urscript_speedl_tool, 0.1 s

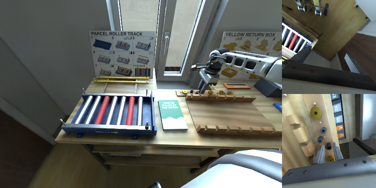R 364 414 475, 0 100 0, 4 0 100, 26. L -428 108 84, 0 100 0, -92 0 -39, 110. Base. Head -23 44. Camera 448, 0 69 72, 100 0 0

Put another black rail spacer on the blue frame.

speedl(in_tool([-0.005, 0.000, 0.009, 0.00, 0.00, 0.00]), a=5) # right
rq_move(195) # right
speedl(in_tool([0.000, 0.000, 0.000, 0.00, 0.00, 0.00]), a=5) # left
rq_move(0) # left
set_base([0.000, 0.000, 0.00])
set_head([0.00, 0.00])
